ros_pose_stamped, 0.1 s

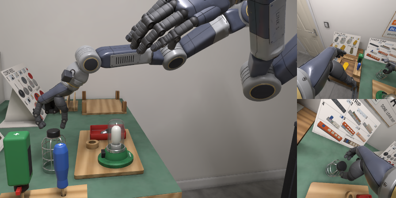R 733 -216 155, -1 0 -100, 96 -28 -1, 49, tips 15 15 124, 24 79 126, 6 79 125, -10 40 66, -21 39 60. L 500 106 423, 42 -47 -78, -80 -60 -7, 96, tips 15 12 123, 21 -106 124, 4 -106 125, -13 -107 122, -28 -104 102. Base. Camera 623 548 423, -25 -94 -23, -97 24 5
right_pose: {position: {x: 0.7334, y: -0.2158, z: 0.1548}, orientation: {x: -0.801, y: -0.598, z: 0.001, w: 0.003}}
right_gripper: {position: 0.0492}
right_thumb: {thumb_x: 0.0150, thumb_y: 0.0148, thumb_z: 0.1241}
right_index: {index_x: 0.0237, index_y: 0.0789, index_z: 0.1256}
right_middle: {middle_x: 0.0064, middle_y: 0.0792, middle_z: 0.1252}
right_ring: {ring_x: -0.0098, ring_y: 0.0401, ring_z: 0.0665}
right_little: {little_x: -0.0214, little_y: 0.0391, little_z: 0.0600}
left_pose: {position: {x: 0.5002, y: 0.1058, z: 0.4229}, orientation: {x: 0.837, y: -0.434, z: 0.312, w: 0.118}}
left_gripper: {position: 0.0960}
left_thumb: {thumb_x: 0.0150, thumb_y: 0.0120, thumb_z: 0.1231}
left_index: {index_x: 0.0211, index_y: -0.1056, index_z: 0.1242}
left_middle: {middle_x: 0.0040, middle_y: -0.1062, middle_z: 0.1253}
left_ring: {ring_x: -0.0126, ring_y: -0.1069, ring_z: 0.1215}
left_little: {little_x: -0.0282, little_y: -0.1044, little_z: 0.1022}
base: {forward: 0.0000, left: 0.0000, turn_left: 0.000}

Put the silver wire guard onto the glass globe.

right_pose: {position: {x: 0.7329, y: -0.2163, z: 0.1336}, orientation: {x: -0.801, y: -0.598, z: 0.001, w: 0.002}}
right_gripper: {position: 0.0401}
right_thumb: {thumb_x: 0.0150, thumb_y: 0.0198, thumb_z: 0.1241}
right_index: {index_x: 0.0237, index_y: 0.0739, index_z: 0.1256}
right_middle: {middle_x: 0.0064, middle_y: 0.0742, middle_z: 0.1252}
right_little: {little_x: -0.0213, little_y: 0.0391, little_z: 0.0601}
left_pose: {position: {x: 0.5000, y: 0.1059, z: 0.4230}, orientation: {x: 0.837, y: -0.434, z: 0.312, w: 0.118}}
